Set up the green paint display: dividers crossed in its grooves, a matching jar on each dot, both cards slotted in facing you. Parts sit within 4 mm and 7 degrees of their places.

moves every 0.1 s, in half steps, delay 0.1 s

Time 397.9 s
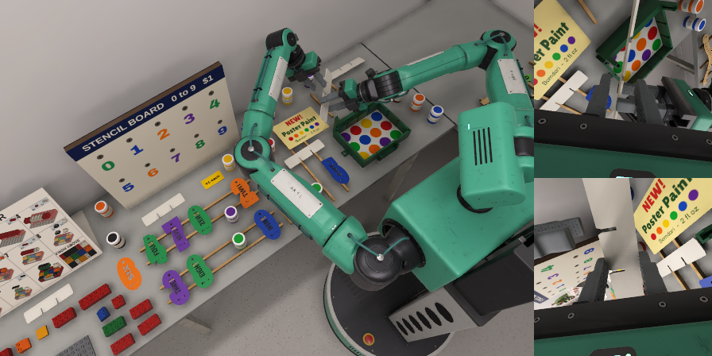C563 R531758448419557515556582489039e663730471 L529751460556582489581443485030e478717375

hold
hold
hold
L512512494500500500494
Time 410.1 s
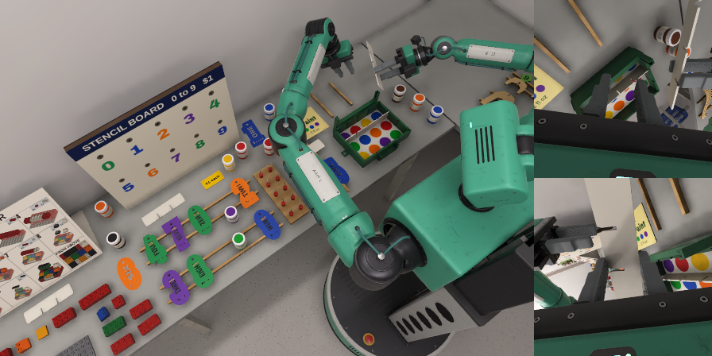C563 R579759479410544493544590503039e715729449 L556757482552586500586448495030e502718393

L581464536495478486500
L585474524498486493500
L566484509500494497500
L536492502
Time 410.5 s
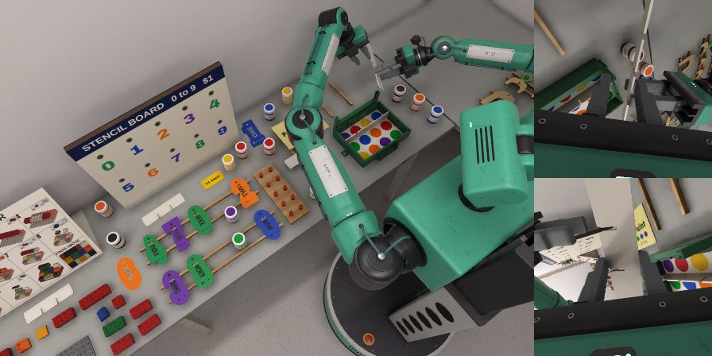C563 R579759479410544493544590503039e715729449 L570752489557582504582443506030e511717397

hold
hold
L499498494
hold
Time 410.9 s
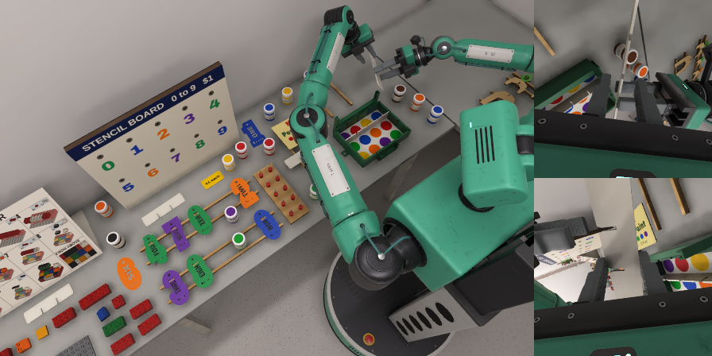C563 R579759479411544493544590503039e715729449 L573751489557582504582443506030e514717398

hold
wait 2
R499498494
hold
hold
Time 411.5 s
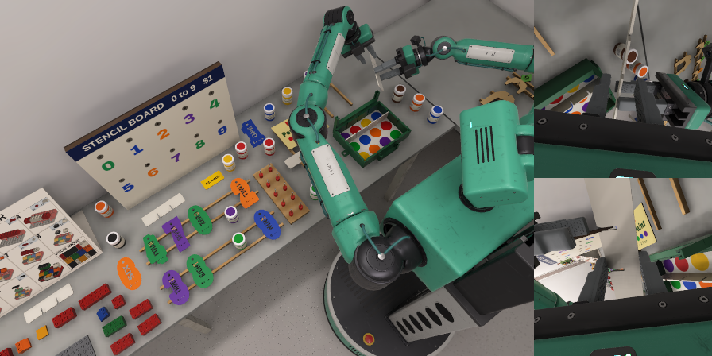C563 R579759479411544493544590503039e715729449 L573751489557582504582443506030e514717398

hold
L511512496500500500494
L524526495
Re498502503 L526532495497500500500e520512507
L520528497
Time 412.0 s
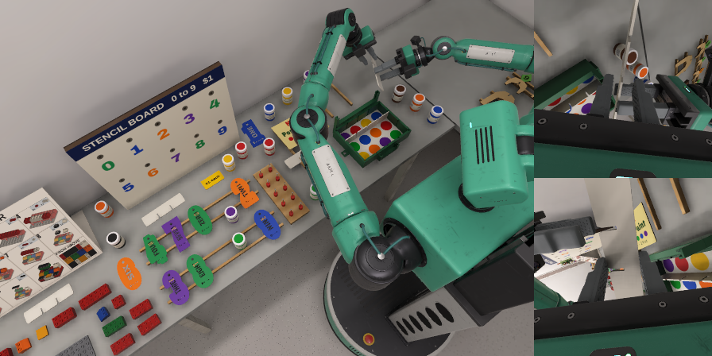C563 R579759479411544493544590503039e715729449 L577755489557582504582443506024e516719398

L512516497
L508508496
hold
hold
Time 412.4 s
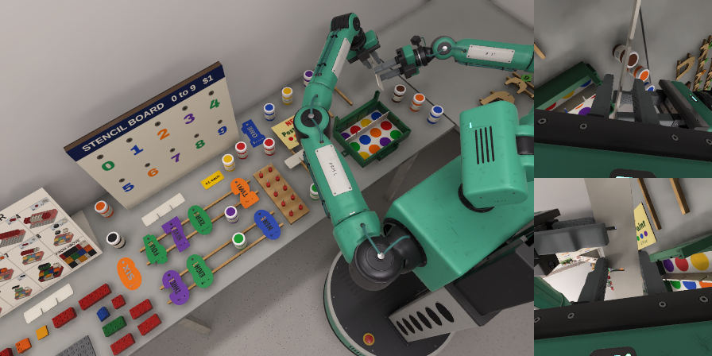C563 R579759479411544493544590503039e715729449 L579759489557582503582443507024e517720399

L498498496501500498476
hold
hold
hold
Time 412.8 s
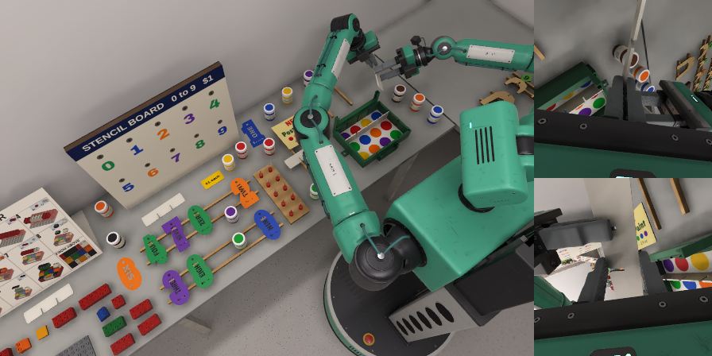C563 R579759479411544493544590503039e715729449 L579759489557582503582442506002e517720399

R500498497500500500513
hold
hold
hold
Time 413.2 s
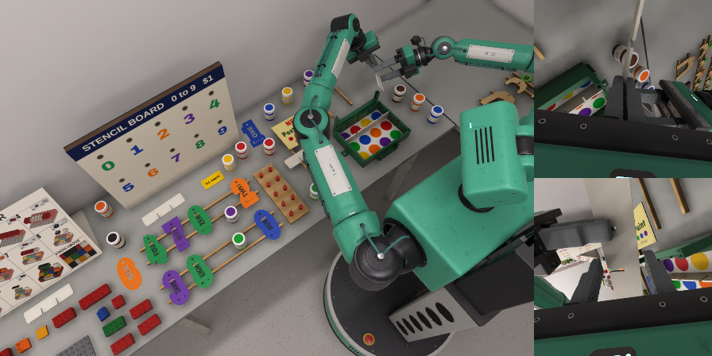C563 R579759479411544493544590503052e715729449 L579759489558582503581442507002e517720399

R502496497 L499498494502500501500
R521488498 L500500483504508505500
R546480499502500497500 L500500467506516509500
R574486501502500487500 L501502448508524513500
R592496502502500477500 L501504438511530516500
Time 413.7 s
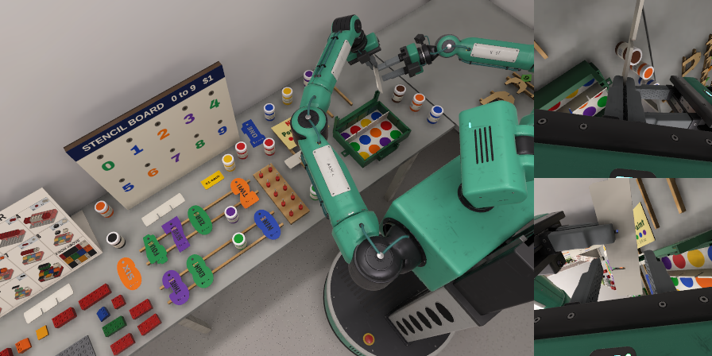C563 R584757479411545493545589503052e718728446 L579759486555584502584445501002e514720398

R598510504503500467500 L501506436511534518500e469486484
R598516504503500462500 L501506436511534518500e474482488
R598520504502500461500 L501506436511534518500e475482486
R599520505502500461500e525490471 L501506436511534518500
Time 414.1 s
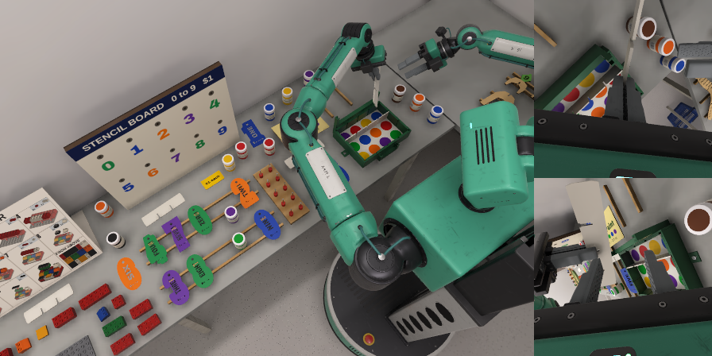C563 R606759480425565495565576505052e729723435 L580761471542591497587459474002e505716394

R599516505503500462500 L500502437511534518500
R598516504503498462500 L500504437511534518500
R599518502503498462500 L500508437510534517500
R599518505503500462500 L501504438510534517500
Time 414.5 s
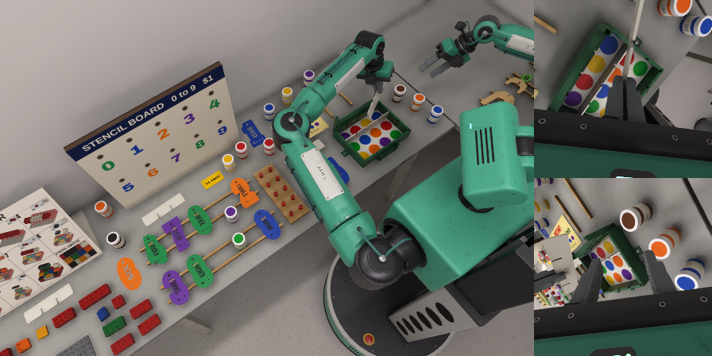C563 R627764481445583496583555507052e734720429 L580763458529596497582474449002e500712391

R600516503502500461500 L501504438511532518500
R600516503502500461500 L503506437511532518500
R600514503505500461500 L501514438511534518500
R599514505505500461500 L499528442512532517500
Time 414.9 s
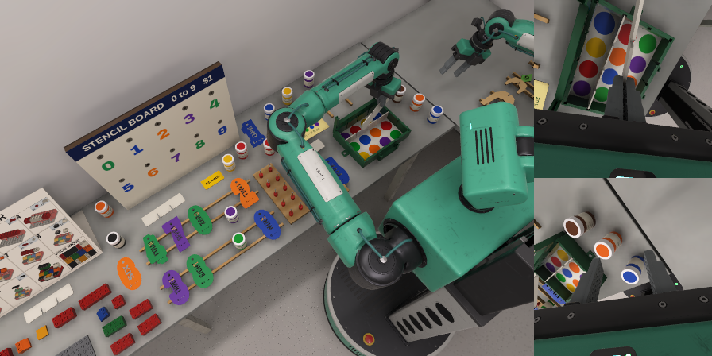C563 R649767483469595498595531507052e737719423 L580765446515599499570489429002e497708389

R596512505503500462500 L501556453509526514500
R590512503501500466500e505502486 L501578466506518509500e499526504
R569510502502500474500 L502572481502510504500e505528506
R544504501502500481500 L499550492
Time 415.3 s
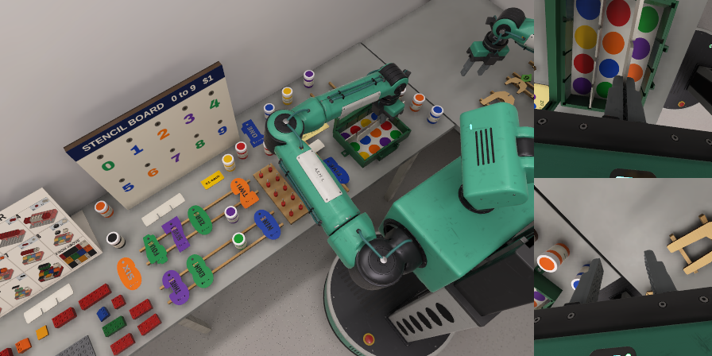C563 R669771484494600499600506507052e740718420 L580778437506600503557499418002e497712389

R521500498 L500522497
L500508497
L500498497
hold
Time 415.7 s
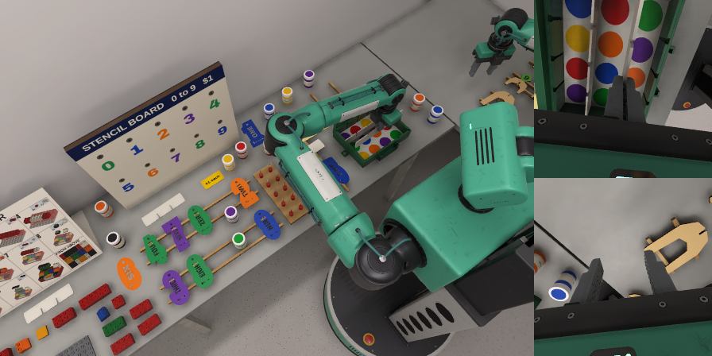C563 R673771484500600500600500507052e740718419 L580783437506600503556499417002e497714389

hold
hold
L501512498
L501522498502500501500
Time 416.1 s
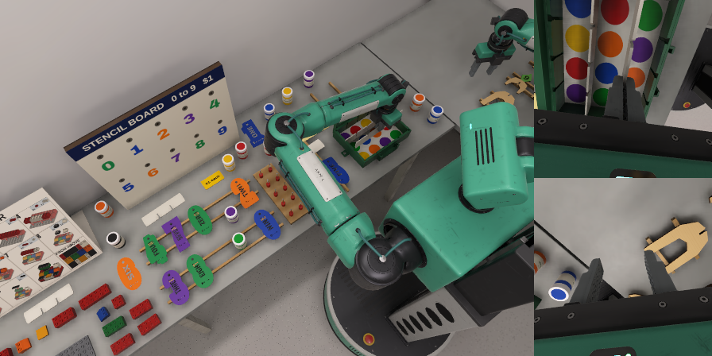C563 R673771484500600500600500507052e740718419 L580783437506600503556499417002e497714389

L501520496
L499510494
L496504495
L495504496499500502500
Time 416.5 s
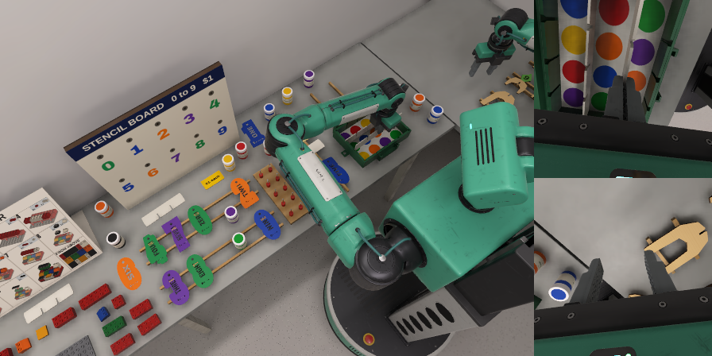C563 R673771484500600500600500507052e740718419 L580787436506600504556500417002e497716390

L497508498496500505500
L501516498495500506500
L501534498495500506500
L501548498495500506500
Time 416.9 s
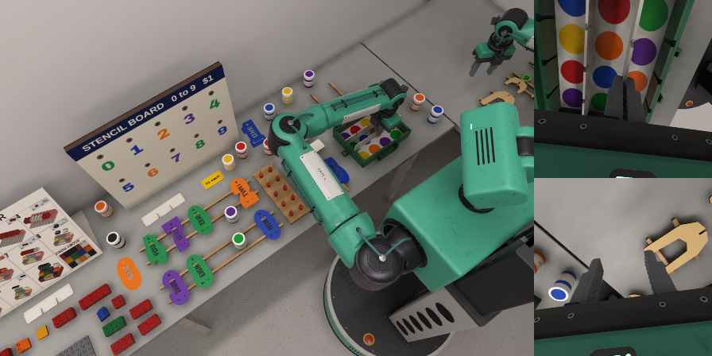C563 R673771484500600500600500507052e740718419 L581791437502600500556499417002e500717391

L501542498
L501526498
L500510497
L500502497
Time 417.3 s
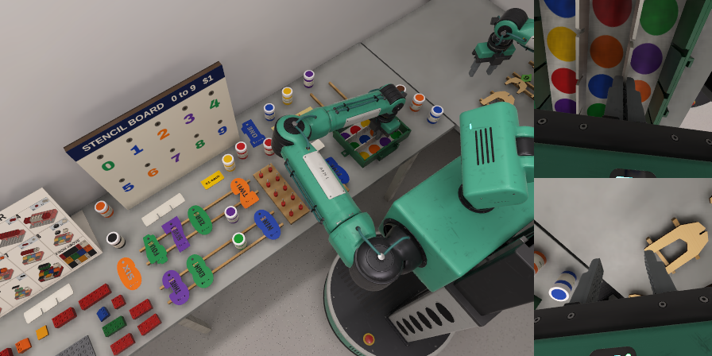C563 R673771484500600500600500507052e740718419 L581797437500600499556499417002e501721392

hold
hold
L500498497499500502514
L500496497
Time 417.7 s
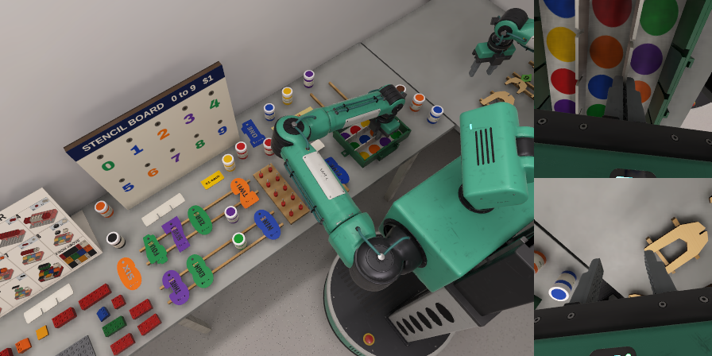C563 R673771484500600500600500507052e740718419 L581797437500600499556499417013e501721392

hold
L500492497e502492501
Re498502503 L500474497e502480501
L500450497
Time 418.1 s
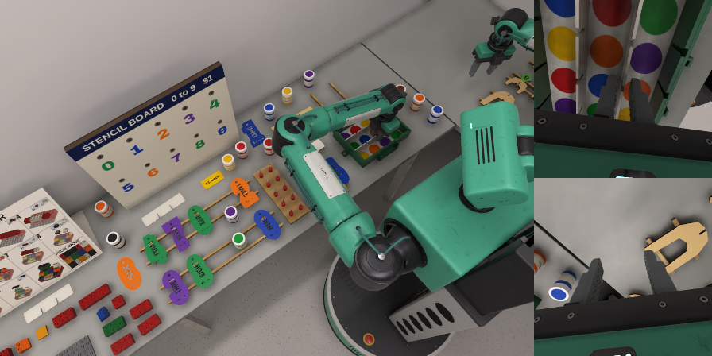C563 R673771484500600500600500507052e740717419 L581795437500600499556499417016e502719392

L495424496
L484406495
L455416493
L427436490501500498533e443464462
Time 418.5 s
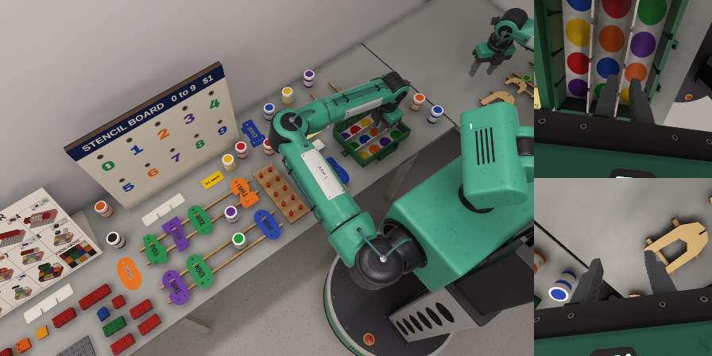C563 R673771484500600500600500507052e740718419 L577778436500600499556500417016e497710389

L407464487e437474455
L397484487e431488448
L395496486e433502447
L395498486500500503500
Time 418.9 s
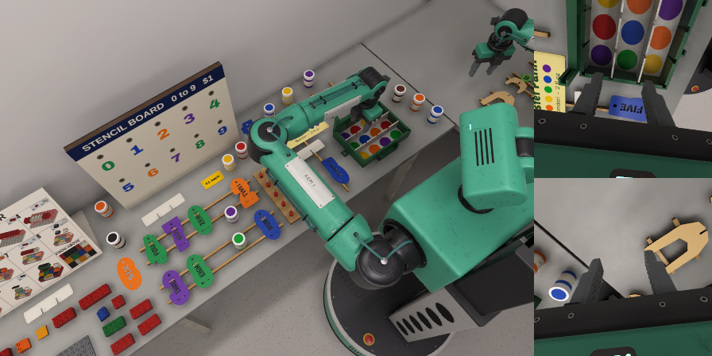C563 R673771484500600500600500507052e740718419 L556773434501600500556499417049e482707378

L395500486
R500498497 L395502486
L397510487
L404524488
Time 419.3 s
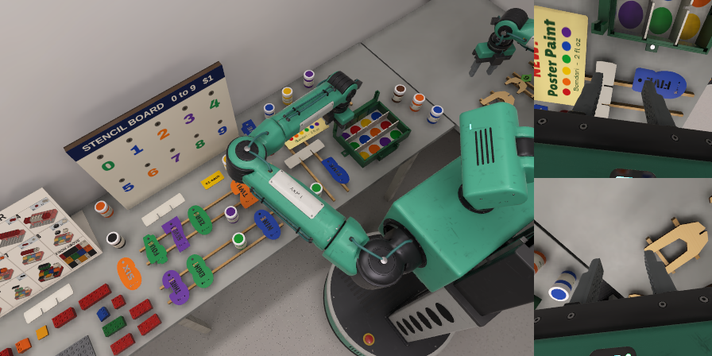C563 R673771484500600500600500507052e740718419 L537774432500600500556500417049e472708368

L429552491e469524464
L461570495
L484564498
L495542496
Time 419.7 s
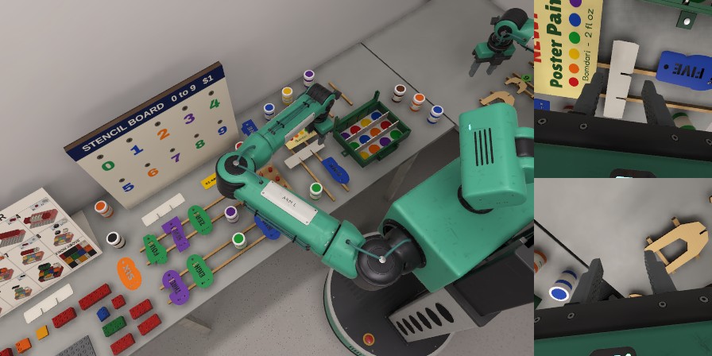C563 R673771484500600500600500507052e740718419 L524787431500600500556500417049e465715361

L500520497
hold
hold
L500498497
R496496495500498500500 L500502497
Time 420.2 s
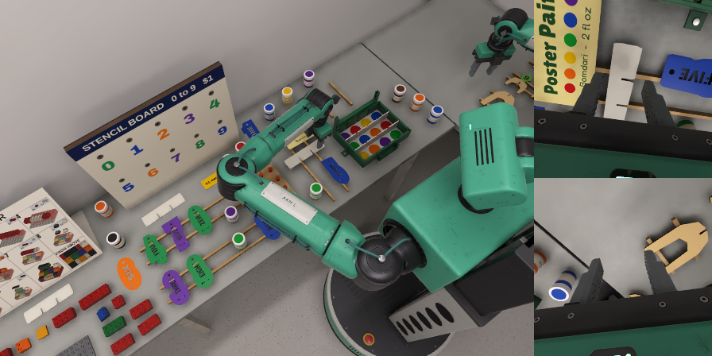C563 R673771484500600500600500507052e740718419 L524790431500600500556500417049e465717361

R480492487498492506500 L499526494
R459486474494486511500 L499550494501498498500
R439478461491478516500 L498552496
R423474452490472520500 L498542496
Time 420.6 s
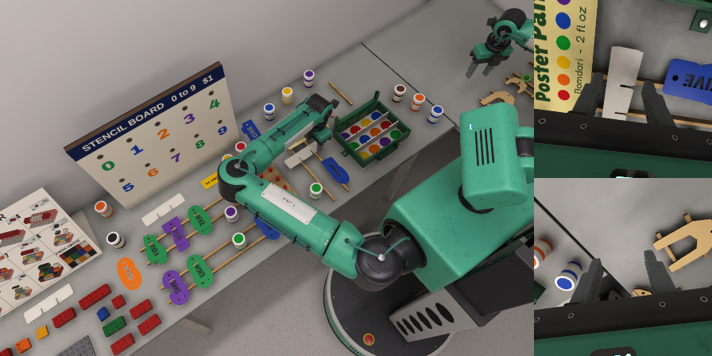C563 R665769480493600496598507517052e739718421 L524798430500600500557500418049e465722361

R416472449490470523500 L500524497e504508505
R415470446489470522478 L500512497500500500483
R417470447489470522500 L500500500
R417472447488470523500 L500498500
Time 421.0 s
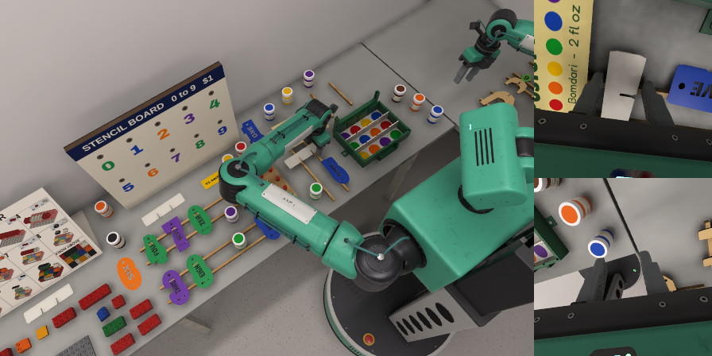C563 R650764470482597487591522535031e737719424 L524801430500600500557500418040e465722361

R416472449488470523500
R417470447488470523500 L500492497
R418468446488470523500 L500470497
R419470444489470524500 L502442497502502501490
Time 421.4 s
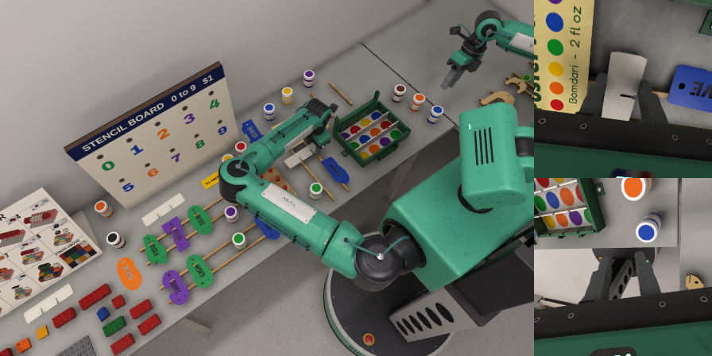C563 R630757459469591471574542552030e730721434 L524799431500600500557500418039e465721361

R423470447489472522500 L511414498504504501500
R427472450490474520500e456508545 L526400499508510499500e501448496
R443478462492480517500e465502536 L548418503516518499500
R462484474494486511500 L569444505521526498500
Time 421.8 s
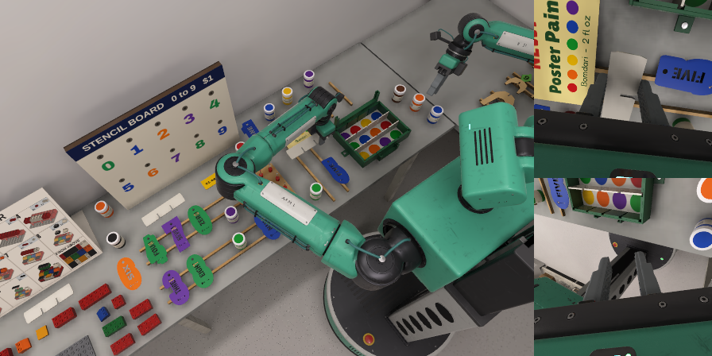C563 R617752450464584460558554561030e724723441 L527783431501600505553504415039e465714360

R482492487 L582466504526530499500
R495496494499498502500 L584476506527532498500
L581480506527532498500
L581480506527530498500
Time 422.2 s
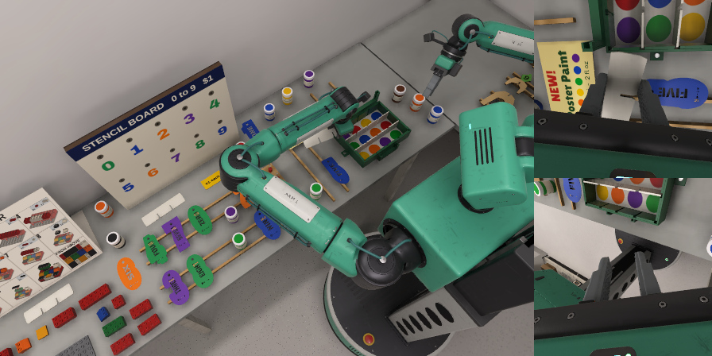C563 R613751448463582456553557562030e721723444 L546776433505597525531522407039e469711365

L582480504526530499500
L582480504526530499500e524498528
L582480504527530498500e528496529
L585478504527532498500
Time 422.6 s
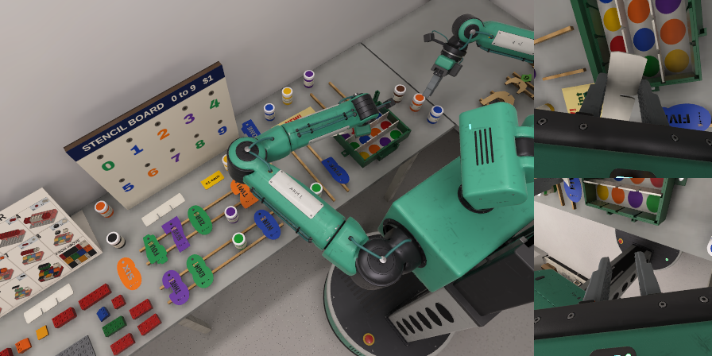C563 R613751448463582456553557562030e721723444 L564772434513590541510539409039e474710371

L582478504527532498500
L583478503527530498500
L583478503527530498500
L583478503526530499500
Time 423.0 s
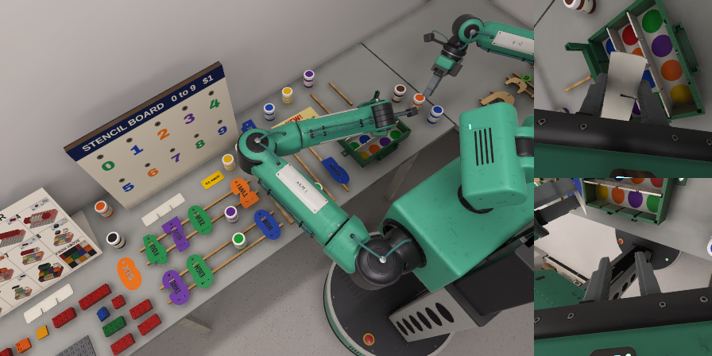C563 R613751448463582456553557562030e721723444 L582767436525581553491556418039e481711377

L583480503526530499500
L583480500527530498500
L583478500527532498500
L583476500527532498500
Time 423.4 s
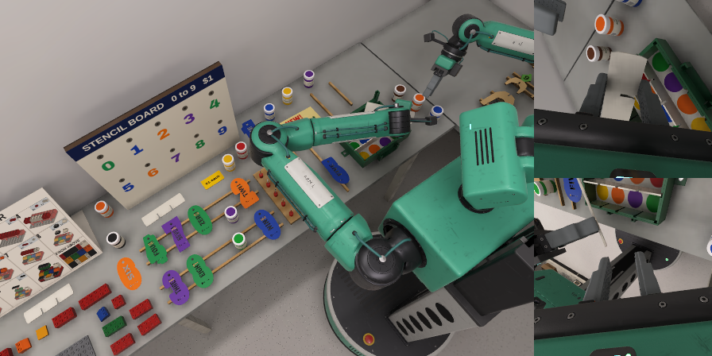C563 R613751448463582456553557562030e721723444 L597764436536572560477569431039e486713382

L582476502527530498500e539508527
L577480501524528498500
L560484497518522499500
L538490496513514500500
